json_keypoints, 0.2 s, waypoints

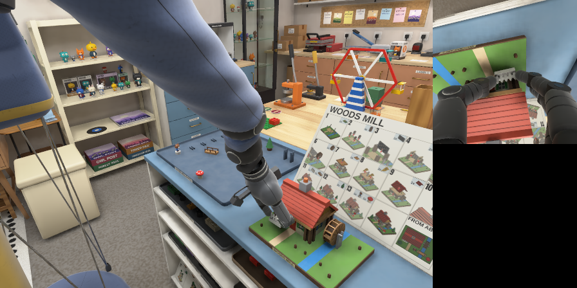R 458 -735 58, 41 -8 -91, 40 91 10, 49, tips 0 -27 176, 15 28 178, -15 62 181. Camera -46 -1036 544, 63 64 -43, 69 -72 -7
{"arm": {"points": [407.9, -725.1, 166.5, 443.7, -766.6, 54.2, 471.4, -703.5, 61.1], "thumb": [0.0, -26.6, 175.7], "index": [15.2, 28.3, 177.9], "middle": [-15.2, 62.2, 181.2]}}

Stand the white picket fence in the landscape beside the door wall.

{"arm": {"points": [410.5, -724.5, 166.2, 449.5, -759.4, 54.9, 471.1, -710.3, 60.1], "thumb": [0.0, -21.6, 173.7], "index": [15.2, 19.4, 175.8], "middle": [-15.2, 62.5, 181.1]}}
